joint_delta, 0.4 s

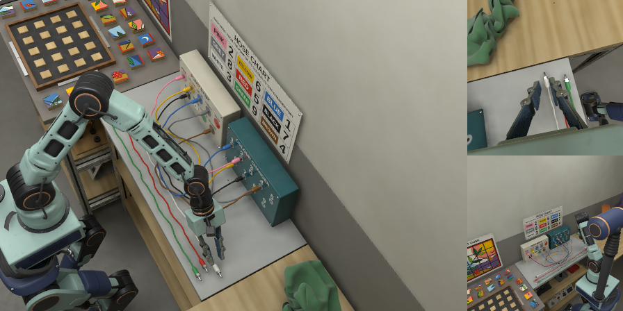R joints 7 32 -37 112 -6 28 62, 381 -386 79, -4 -42 -91, -100 8 1, 24. Torso joints 316. Base. Camera -12 -875 1543, 37 42 -83, 81 -58 6

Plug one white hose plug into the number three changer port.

R501505500500504497504500 B500500500
